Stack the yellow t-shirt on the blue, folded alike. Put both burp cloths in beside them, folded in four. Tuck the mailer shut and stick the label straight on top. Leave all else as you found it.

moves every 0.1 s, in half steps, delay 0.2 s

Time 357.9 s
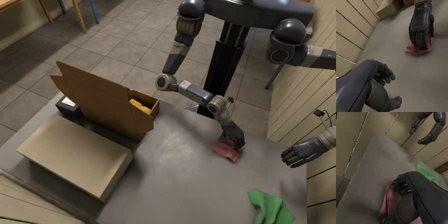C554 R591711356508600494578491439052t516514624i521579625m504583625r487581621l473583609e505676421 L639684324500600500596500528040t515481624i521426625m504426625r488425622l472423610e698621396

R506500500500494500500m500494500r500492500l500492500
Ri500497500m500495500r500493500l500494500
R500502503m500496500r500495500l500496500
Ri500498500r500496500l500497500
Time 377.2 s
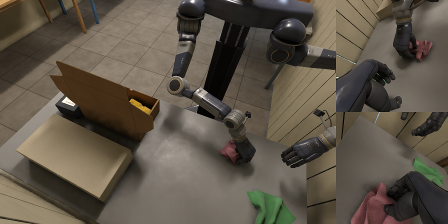C554 R598712337498600502573503431014t515528625i521556626m504557626r487555622l472556610e520664403 L639684324500600500596500528040t515481624i521426625m504426625r488425622l472423610e698621396

Ri500494498m500494499r500495499
Rm500494499
Rt501512497i500496498m500497498
R499508504t502526492i499490496m500494496
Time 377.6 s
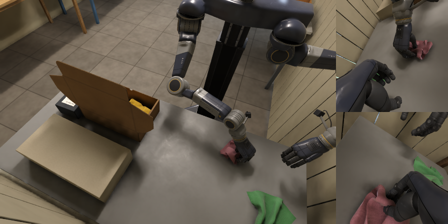C554 R598712337498600502573503431009t515527625i521549625m504552626r487548622l472550609e520664403 L639684324500600500596500528040t515481624i521426625m504426625r488425622l472423610e698621396

Rt504536485i498484493m501492495
Rt504536483i498483491m501491495
Ri497482491m501491495
Rt504535483i498481490m500490495
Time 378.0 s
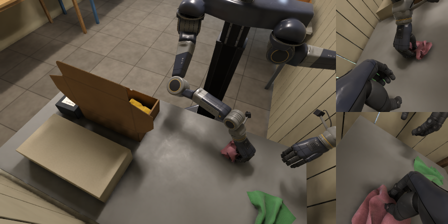C554 R598712337498600502573503431000t515534624i521548625m504550625r487547621l472550609e520664403 L639683324500600500596500528040t515481624i521426625m504426625r488425622l472423610e698621396

R497508503
Rt504536483i497480490
Rm503490496
hold
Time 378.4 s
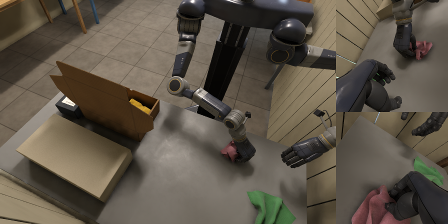C554 R598712337498600502573503431000t515534624i521549625m502549624r487547621l472550609e520664403 L639683324500600500596500528040t515481624i521426625m504426625r488425622l472423610e698621396

Rt505537482i497479489m503489495
hold
hold
R497508506
